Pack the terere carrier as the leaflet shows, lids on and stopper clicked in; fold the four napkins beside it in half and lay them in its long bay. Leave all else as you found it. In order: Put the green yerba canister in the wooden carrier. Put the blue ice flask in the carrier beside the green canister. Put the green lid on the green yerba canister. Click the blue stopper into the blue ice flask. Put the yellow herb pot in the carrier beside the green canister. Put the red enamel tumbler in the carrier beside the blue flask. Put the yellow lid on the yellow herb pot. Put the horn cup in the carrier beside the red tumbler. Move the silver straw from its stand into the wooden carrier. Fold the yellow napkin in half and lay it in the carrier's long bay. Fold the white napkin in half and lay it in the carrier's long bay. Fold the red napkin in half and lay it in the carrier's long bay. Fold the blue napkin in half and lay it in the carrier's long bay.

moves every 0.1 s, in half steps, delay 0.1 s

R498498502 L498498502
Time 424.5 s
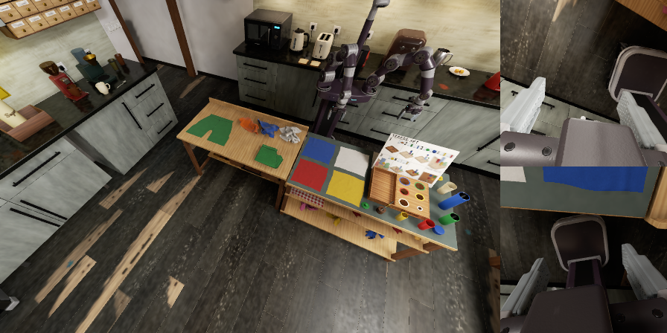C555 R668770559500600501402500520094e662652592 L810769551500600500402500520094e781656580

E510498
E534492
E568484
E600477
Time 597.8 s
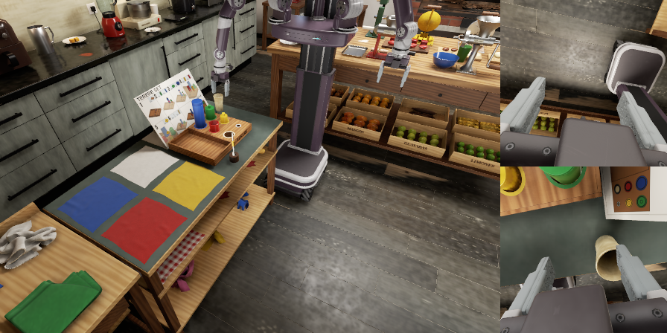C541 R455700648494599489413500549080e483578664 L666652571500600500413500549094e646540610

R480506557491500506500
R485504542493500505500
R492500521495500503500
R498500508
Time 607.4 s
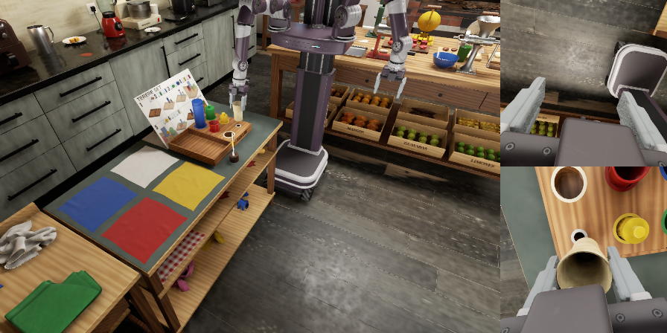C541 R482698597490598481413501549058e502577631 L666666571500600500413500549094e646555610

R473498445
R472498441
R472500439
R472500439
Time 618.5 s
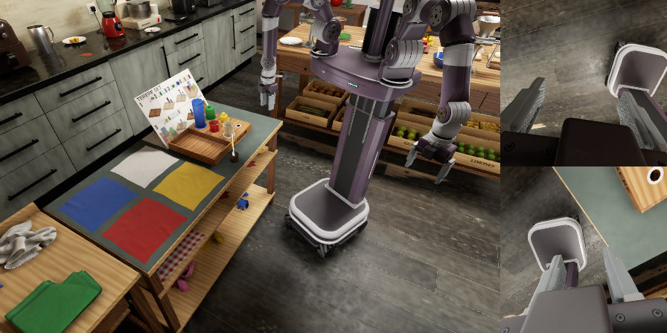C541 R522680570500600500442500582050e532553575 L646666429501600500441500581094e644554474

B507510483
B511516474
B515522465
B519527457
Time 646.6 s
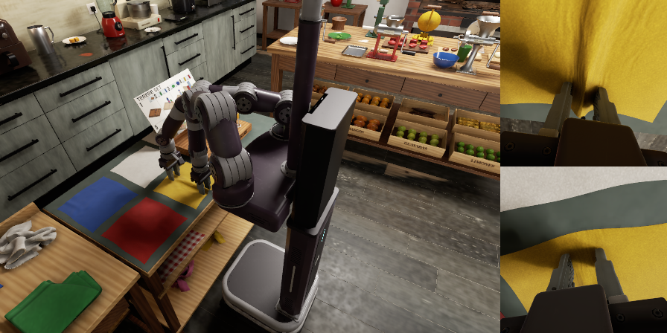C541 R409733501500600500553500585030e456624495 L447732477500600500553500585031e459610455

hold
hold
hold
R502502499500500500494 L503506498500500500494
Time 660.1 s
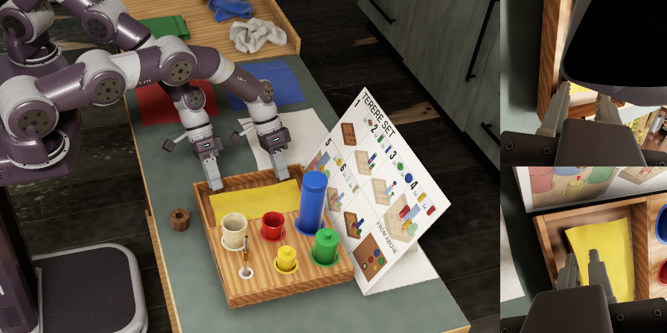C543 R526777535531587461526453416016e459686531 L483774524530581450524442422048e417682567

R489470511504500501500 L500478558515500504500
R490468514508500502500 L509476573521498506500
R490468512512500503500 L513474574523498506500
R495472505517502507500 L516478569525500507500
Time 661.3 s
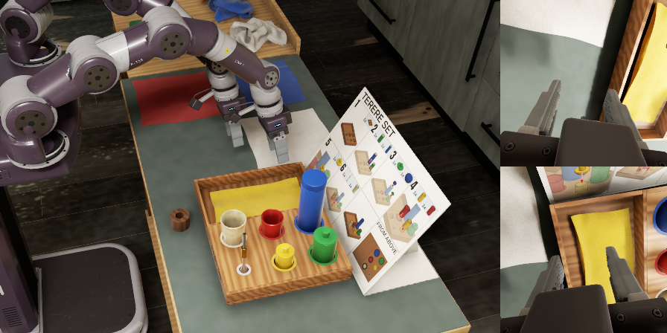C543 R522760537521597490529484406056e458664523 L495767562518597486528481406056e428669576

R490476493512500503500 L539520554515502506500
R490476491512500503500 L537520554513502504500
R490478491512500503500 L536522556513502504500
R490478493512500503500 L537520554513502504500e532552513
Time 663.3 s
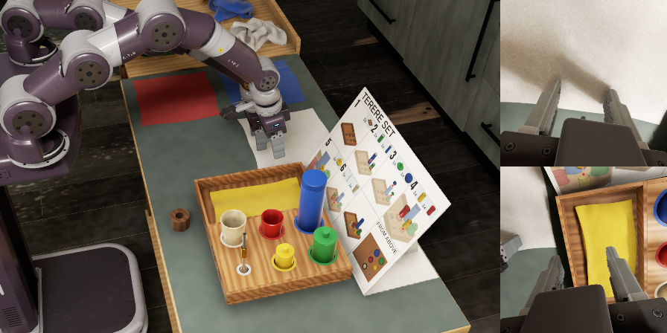C543 R519752534517598505530500404056e456653515 L511788584511599503526500403056e442700582

L498506501501500498500
hold
hold
L498504501498500499492
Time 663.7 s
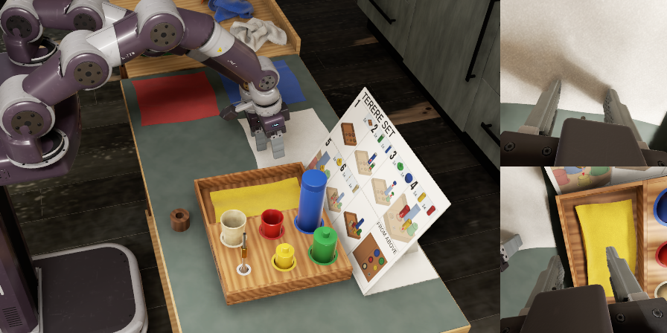C543 R519752534517598505530500404056e456653515 L511788584512599504526500403056e442701582

L498504501500500500490
L498504501500500500490
hold
hold
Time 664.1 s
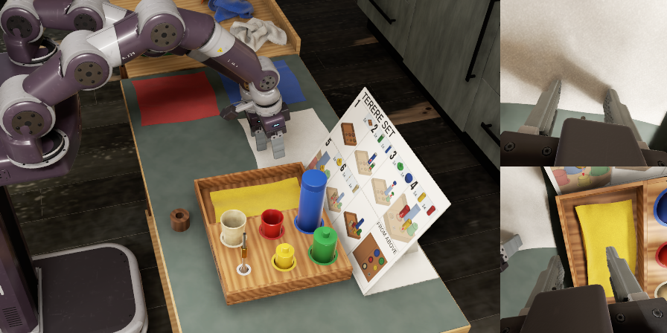C543 R519752534517598505530500404056e456653515 L511788584511599503526500404056e442701582

hold
L496504499501500498497
hold
hold
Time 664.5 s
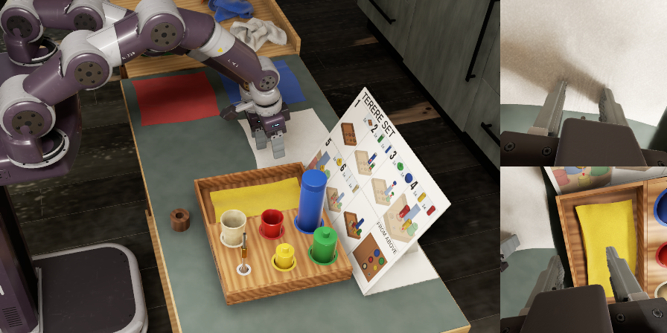C543 R519752534517598505530500404056e456653515 L511788584512599504526500403044e442700582

hold
L496504501498500499492
hold
hold
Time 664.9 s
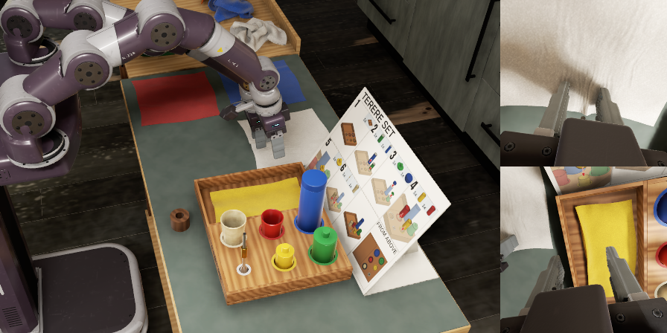C543 R519752534517598505530500404056e456653515 L511788584512599503526500403036e442700582

hold
L496504499500500500494
hold
hold
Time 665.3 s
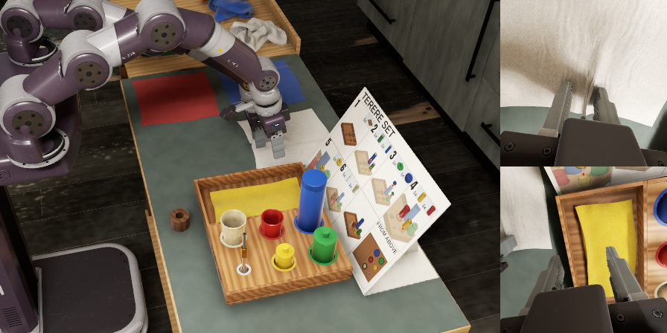C543 R519752534517598505530500404056e456653515 L511788584512599503526500403031e442700582

hold
L496504499500500500494
hold
hold
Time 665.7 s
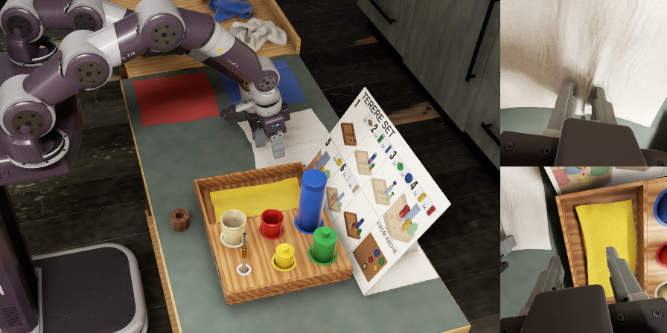C543 R519752534517598505530500404056e456653515 L511788584512599504526500403025e442700582

hold
L496504501500500500493
hold
hold
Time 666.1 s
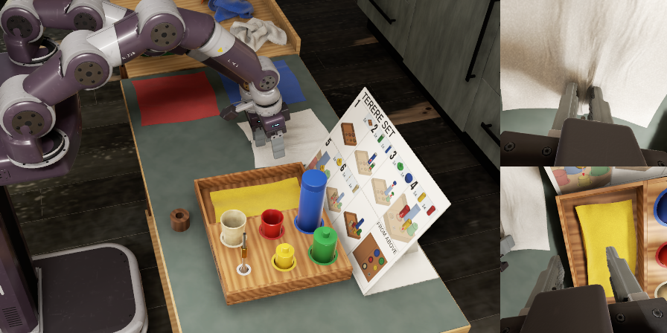C543 R519752534517598505530500404056e456653515 L511788584513599504526500403019e442700582

hold
L494504500499500502494
hold
hold
hold
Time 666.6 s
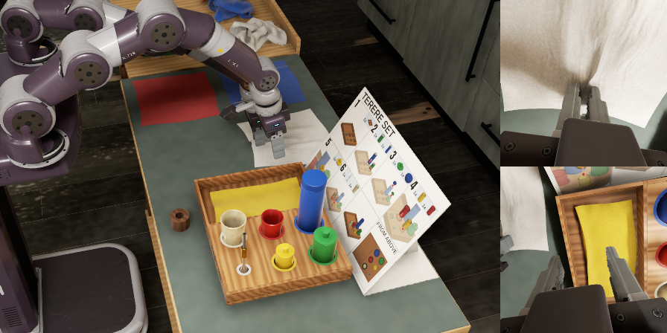C543 R519752534517598505530500404056e456653515 L511788584512599503526500403013e442700582

L494504500500500500494
L494504500500500500494
L494504500
hold
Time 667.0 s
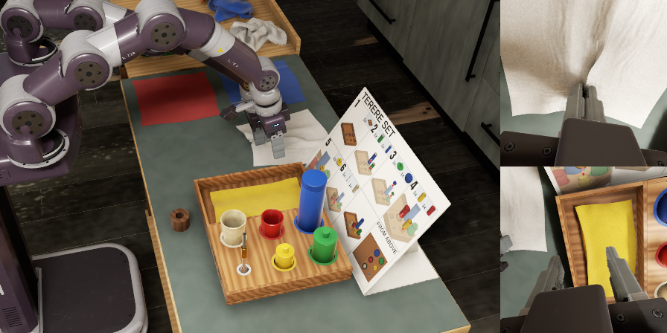C543 R519752534517598505530500404056e456653515 L511788584512599503526500403005e442700582

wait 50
R498500501 L492502500
L488498499
R497500503499500502500 L482494497
L476492496500500500495
R496498505e504506501 L469490491e499454496
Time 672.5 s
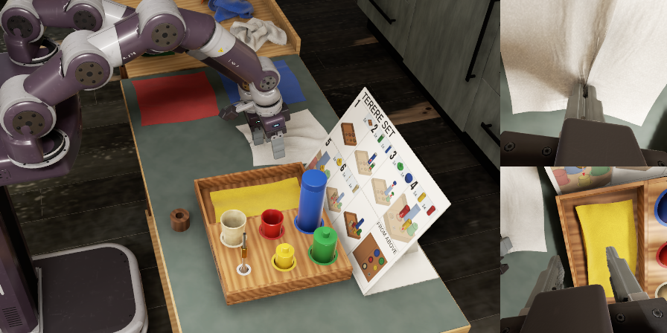C543 R519753535516599505530500404056e457654515 L509788584512599503526500403004e441697582

R495500505499500502500e505506504 L458492486
L452494485
R497500503 L450496486
R496502505 L448498486
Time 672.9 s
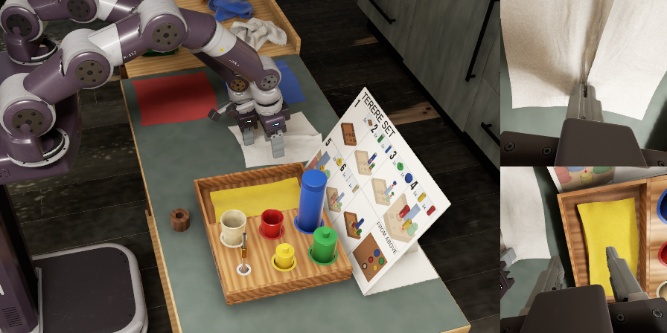C543 R519753535515599505529500404056e457654515 L502786581513599503526500403002e440686580

R496500505499500502500 L448498486
R497500503 L448498486
R496500505 L448498486
R493502509500500500500 L449498484
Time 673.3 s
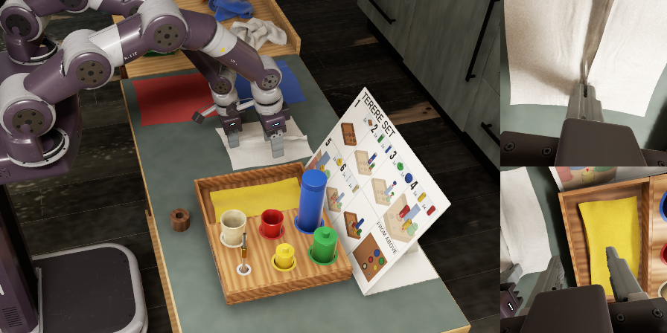C543 R519753536514599504529500404056e457655516 L491786578513599503526500403002e437678578

R490504512499500502500 L449500484
R487506515 L450500486
R485508517499500502500 L450498486
R483510518 L448498486
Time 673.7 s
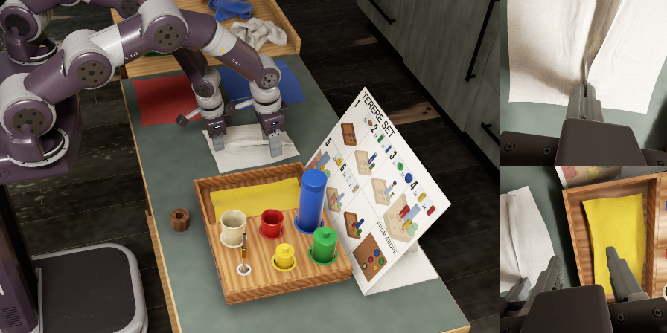C543 R517755539513599504529500404056e457656517 L481787574513599503526500403002e434673576

R482510520499500502500 L448498486
R482510520499500502500 L448500486
R481510522499500502500 L448500486
R478514527499500502500 L449500484
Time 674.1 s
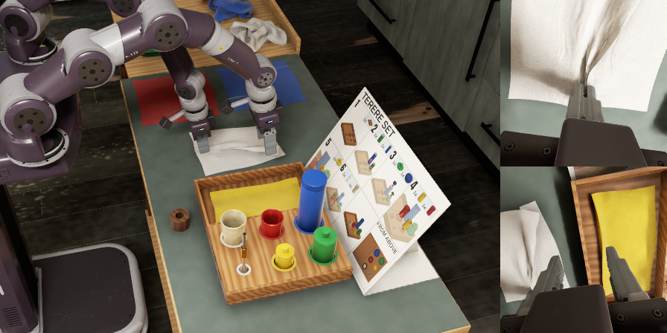C543 R514757543511599503529500404056e456657520 L470786571513599503526500403002e430669574

R476516533499500502500 L449498484
R475518539499500502500 L450498486
R471520546499502502500 L450498486
R470522548499502502500 L452500485
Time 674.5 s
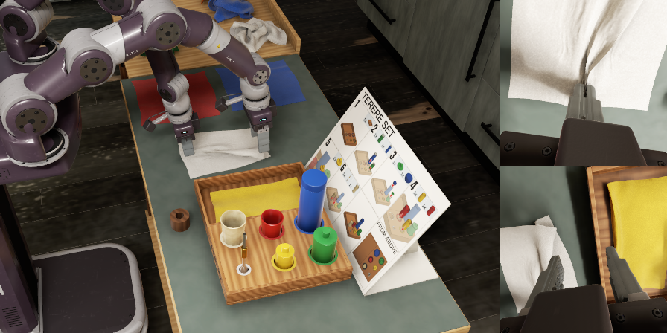C543 R509761549510600503529500404056e455659525 L460786568513599503526500403002e425666571

R470522550499502502500 L456500488
R470522550 L469500491
R468522549501500502500 L481500495
R470522548501500502500
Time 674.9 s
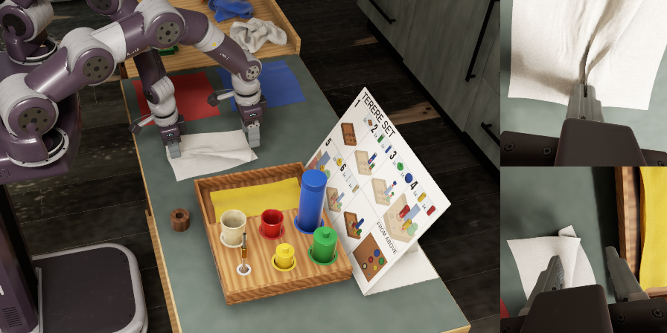C543 R503766560508600502528499404056e453663532 L452787565513599503526500403002e420665569

R470522548499502502500 L494500498
R470522550499502502500 L494500498
R470522548 L494500498
R475516537501502502500 L496500499
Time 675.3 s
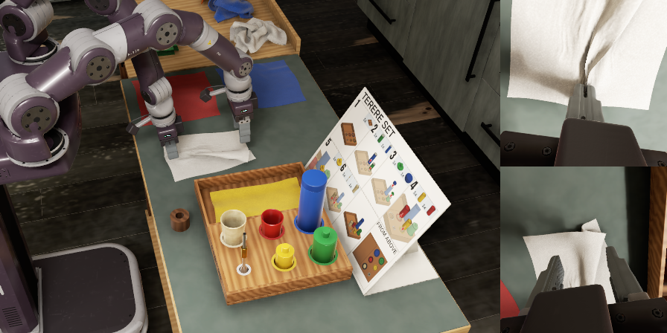C543 R497771570506600501527499404056e451668538 L450787565512599503526500403002e419665569

R482512526
R490506514
hold
hold
